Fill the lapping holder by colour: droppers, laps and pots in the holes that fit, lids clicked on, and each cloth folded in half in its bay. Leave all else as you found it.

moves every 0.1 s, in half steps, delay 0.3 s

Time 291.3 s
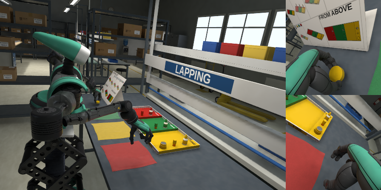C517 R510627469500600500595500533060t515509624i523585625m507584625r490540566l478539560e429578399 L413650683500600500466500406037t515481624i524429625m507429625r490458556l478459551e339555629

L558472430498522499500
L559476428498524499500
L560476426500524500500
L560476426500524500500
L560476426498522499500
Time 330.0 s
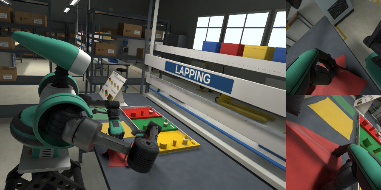C517 R514660502500600501460499592088t515496624i523599626m506599626r490540566l479539560e511601400 L476646485500600500460500592000t518447619i524435625m505441623r490457556l478459551e412617568

R500498500t500500501
R500494500
R502486501m500502499
R502480501498498499500m500501500
R501476498t500506501i500497501m500497501r500500499l500500499
R501476498t500499499i501500500m500497500l499500500
R503480499t500501500i500499500
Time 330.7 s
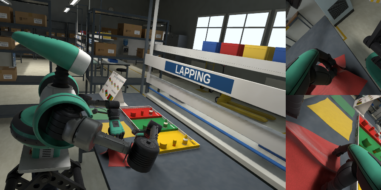C517 R514658502500600500460500591089t515497625i523599626m506602625r490540566l479539560e511600400 L476646485500600500460500592000t518447619i524435625m505441623r490457556l478459551e412617568

R503486499t500507501i500495501m500495500r500501498l500500498
Rt500499500i500501500m500499500r500500501l501500500
Rt500496499r500500501
hold
Ri500501499
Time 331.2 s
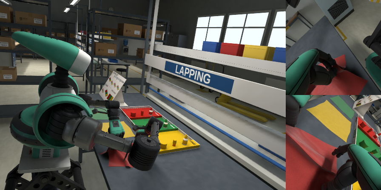C517 R514654502500600500459500591080t515501626i524595626m506597625r490540565l478539558e511598400 L476646485500600500460500592000t518447619i524435625m505441623r490457556l478459551e412617568

hold
Rt500505500i500496500m500495500
Rt500511500i500491500m500489500
Rt500511500i500488500m500488500
Rt500511500i500489500m500488500
